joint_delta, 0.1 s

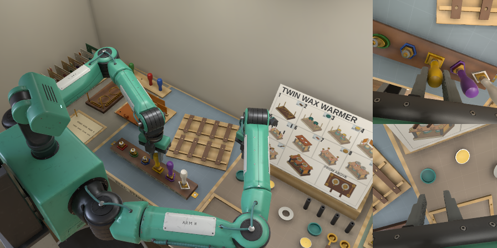R joints 92 57 -80 96 -88 102 -141, 603 -361 145, 0 0 -100, 0 -100 0, 32. L joints 97 7 -90 112 -84 88 -55, 391 -88 98, 0 0 -100, 33 -95 0, 25. Torso joints 549. Base. Camera -100 -763 1166, 47 49 -73, 71 -70 -1

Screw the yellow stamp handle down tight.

R498500499500499498500500 L492501504502491505232490 T502 B500500500
